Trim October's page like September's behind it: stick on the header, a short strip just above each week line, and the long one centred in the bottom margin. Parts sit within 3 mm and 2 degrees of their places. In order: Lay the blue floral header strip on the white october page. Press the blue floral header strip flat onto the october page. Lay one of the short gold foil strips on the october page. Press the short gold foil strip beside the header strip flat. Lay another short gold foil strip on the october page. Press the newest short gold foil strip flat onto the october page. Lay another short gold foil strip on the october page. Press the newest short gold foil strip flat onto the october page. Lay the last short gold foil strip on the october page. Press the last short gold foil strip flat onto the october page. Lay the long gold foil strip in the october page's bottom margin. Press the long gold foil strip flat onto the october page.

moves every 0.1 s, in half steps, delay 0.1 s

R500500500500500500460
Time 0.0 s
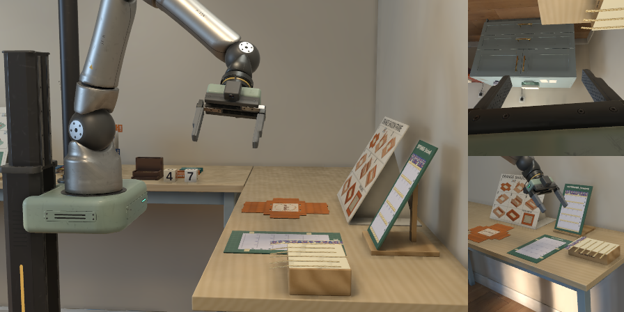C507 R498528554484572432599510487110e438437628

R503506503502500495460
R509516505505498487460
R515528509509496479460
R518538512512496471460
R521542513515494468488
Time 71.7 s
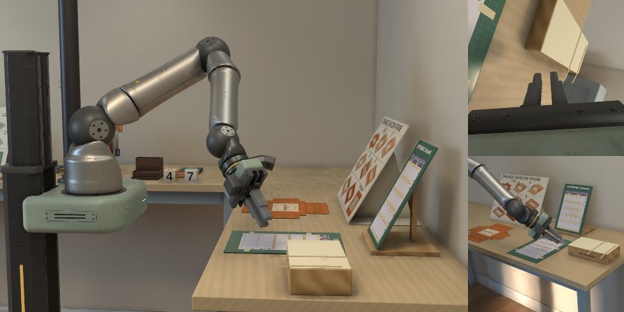C507 R519571564544566439539425447013e491483673

R487502438497462497500
R487502436496464495500
R487502438498464494500
R486502439498464494500
R487502438497464493500e513534384
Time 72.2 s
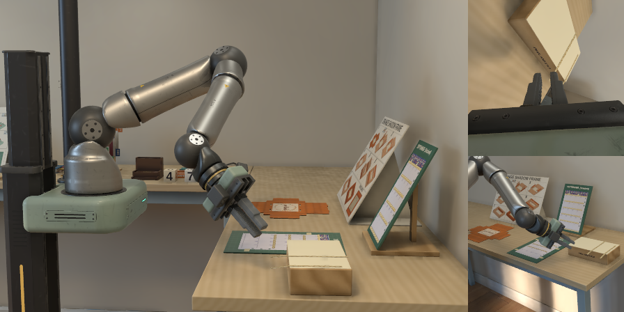C507 R515572549563563454551423463013e499488650

R487502438496464491500
R486502439496464491500
R486502441495466489500
R486502441497466488500
R487502443498466490500e472540395
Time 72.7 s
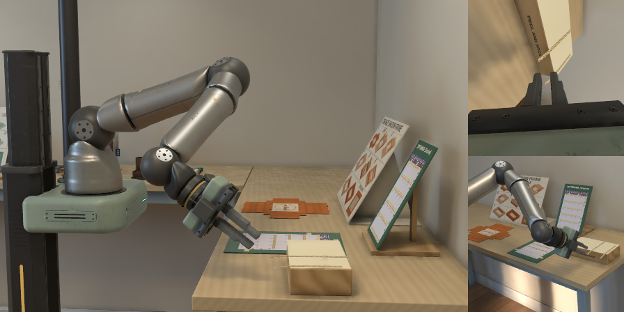C507 R512573532579556476554417484013e499497618

R487502453499472492500e472534416
R492502464499480492500e477528440
R496498480500490494500e486514467
hold
R501500502500500500500
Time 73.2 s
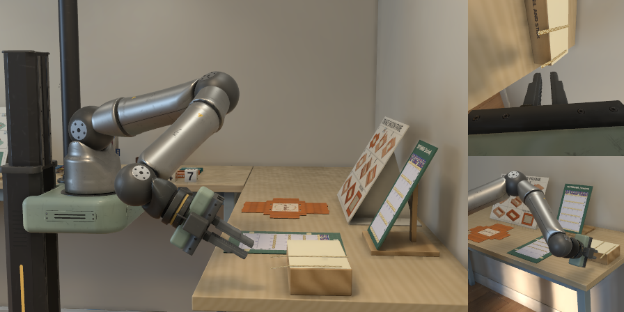C507 R509573520587550495550413497013e493505598

hold
R500502500500500500507
R506512500
R516526498
R525534498
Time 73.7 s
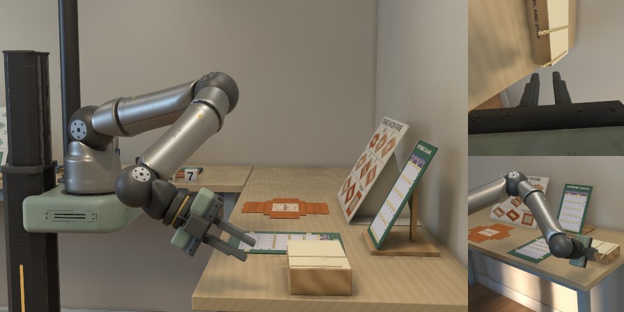C507 R510574520587550495549413497020e493506597

R532532498
R533520497
R533508497
R532504498
R528500499
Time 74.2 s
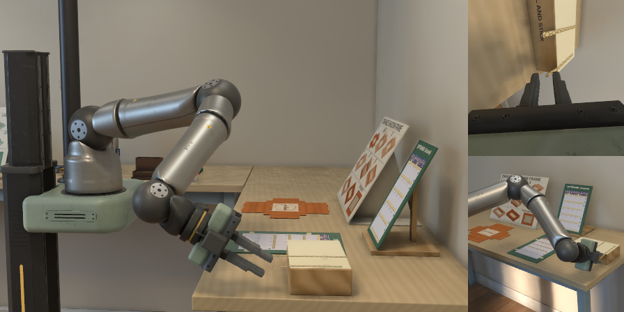C507 R518581520587550495549413497020e494509598

R517492499
R506486500
R500488500
hold
R500500500
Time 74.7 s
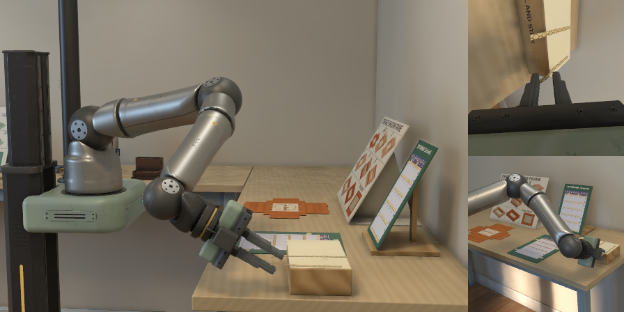C507 R522579519587550495550413497020e494508599

hold
R500500500500500500480
hold
hold
hold
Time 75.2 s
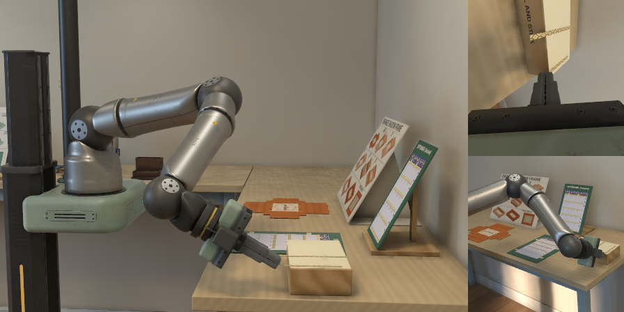C507 R522579520587550495550413497000e494508599

R502498499
R514486498499500503500e505496513
R532470498500500504500e508490520
R550452497500500506500
R559436495500500506500
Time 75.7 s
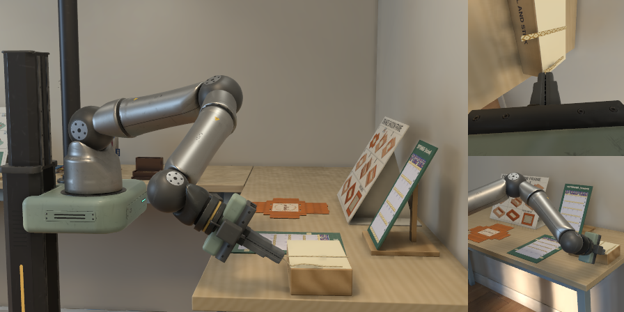C507 R525575519586551495551414497000e495507601

R561424496500500506500
R564420497500500506500
R564420497500500506500e501474523
R556424501500504506500
R534446519500516500500
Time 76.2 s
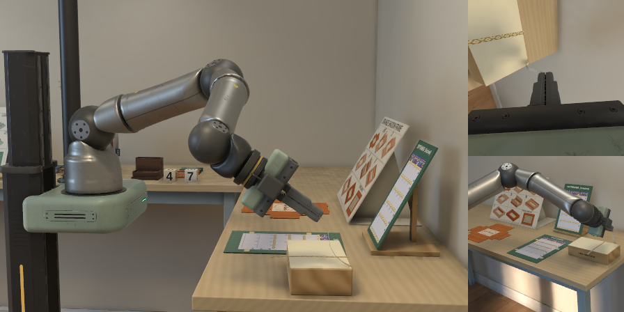C507 R542555518582556495556417496000e496497608

R503468540497528493500
R484490550497534488500
R474500552497534488500
R470504553495534489500e507478601
R469502556496536491500e504486604
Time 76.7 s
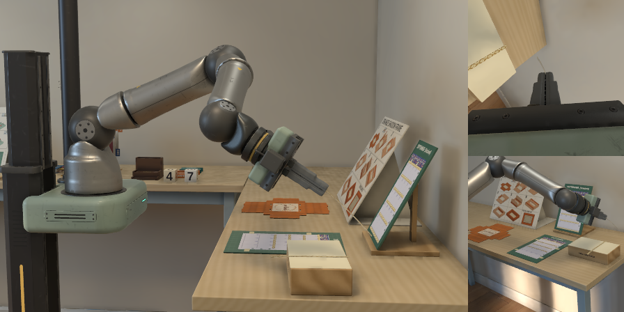C507 R543547528582551474549414484000e498488629

R471504555497536493500
R471504555496536495500
R469504556496538495500
R469502556497538497500
R469502556499536498500
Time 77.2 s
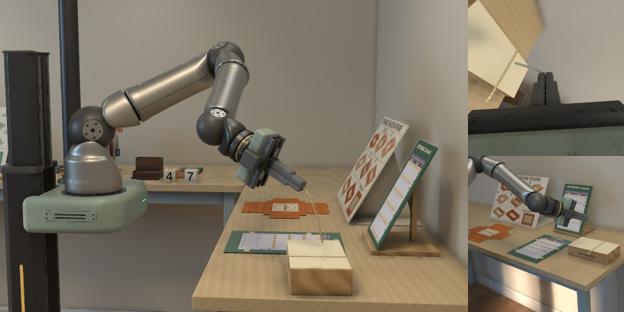C507 R533548545569544443534410472000e495485664

R470502553500536500500e471506603
R471504555501538502500
R472504557503538503500
R468502554506538504500
R470502553507536506500
